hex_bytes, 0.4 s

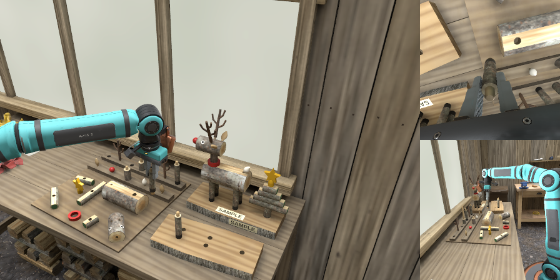R -197 743 1028, -4 100 8, -86 -7 50, 20. Base. Camera 930, 1 50 86, 100 -1 0

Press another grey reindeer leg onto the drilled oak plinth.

9133A88D2882836A94FF0800800800
